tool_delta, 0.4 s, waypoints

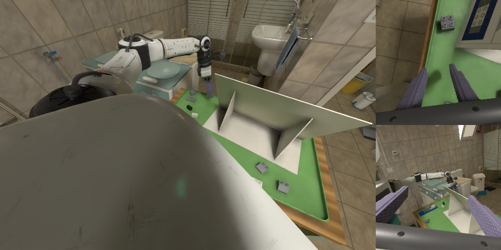R 420 50 -65, -54 7 84, 80 34 49, 128. L 135 439 613, 29 96 -4, -11 0 -99, 48. Base. Head 59 50. Camera 498, 0 77 64, 100 0 0

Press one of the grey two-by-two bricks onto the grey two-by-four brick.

R500500500500500500500 L612533529501487501500
